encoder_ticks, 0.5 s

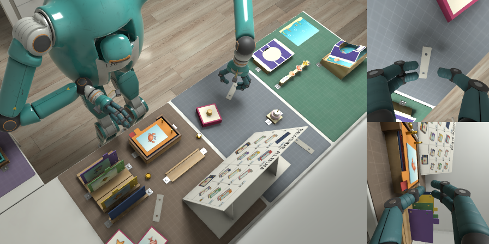R joints 20 49 -75 140 -63 -77 85, 344 -126 900, 98 17 -11, 11 3 99, 12, tips 0 -15 145, 12 14 147, -12 14 147. L joints 74 80 -76 102 -88 70 -113, 454 348 864, 2 -5 -100, -87 -49 1, 34, tips 0 26 130, 12 -25 131, -12 -25 131. Torso joints 472. Base. Camera 916 -420 2016, -34 36 -87, 65 76 6
2276,2611,1199,3637,1330,1174,3017,12,0,-15,145,12,14,147,-12,14,147,2891,2960,1188,3203,1042,2842,761,34,0,26,130,12,-25,131,-12,-25,131,472,0,0,2048

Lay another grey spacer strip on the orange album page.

2462,2740,1382,3675,1812,1202,3001,12,0,-15,145,12,14,147,-12,14,147,2861,2941,1164,3149,1017,2828,657,34,0,27,130,12,-25,131,-12,-25,131,472,0,0,2048
